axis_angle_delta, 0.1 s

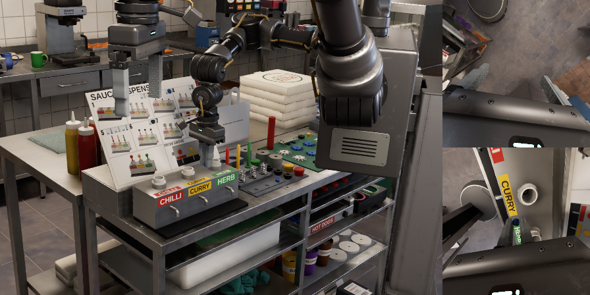R 490 -159 153, 0 0 -100, 87 -49 0, 15. L 387 501 523, 0 0 -100, 0 100 0, 110. Base. Camera 23 1252 746, 27 -90 -34, -95 -30 3

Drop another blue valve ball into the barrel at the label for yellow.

right position: 3.9 1.6 0.2; rotation: 0.13 -0.98 0.13 0.3; gripper: 1.2
left position: 0.0 0.0 0.0
base: 0.0 0.0 0.0
